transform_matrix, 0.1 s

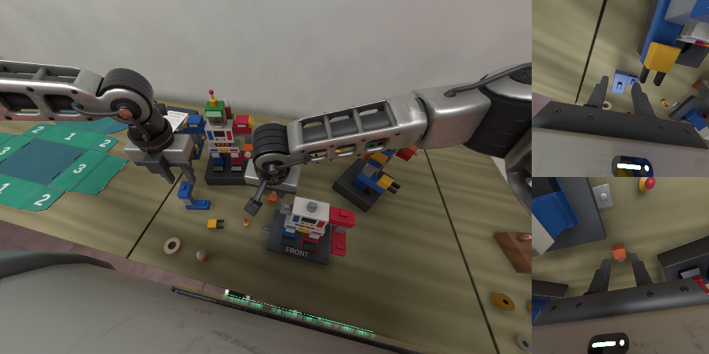R 362 49 44, 21 0 -98, 1 100 0, 37. L 319 268 99, 0 0 -100, 18 -98 0, 41. Base. Head 12 54. Camera 112 15 456, 58 12 -81, 21 -98 0
right matrix: -0.978 0.012 0.210 0.362 0.012 1.000 0.000 0.049 -0.210 0.002 -0.978 0.044; gripper: 0.037
left matrix: 0.983 0.183 0.003 0.319 0.183 -0.983 0.004 0.268 0.003 -0.003 -1.000 0.099; gripper: 0.041
base: 0.000 0.000 0.000
head: 0.210 0.941

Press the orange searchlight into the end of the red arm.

right matrix: -0.978 0.021 0.210 0.362 0.021 1.000 -0.002 0.049 -0.210 0.002 -0.978 0.037
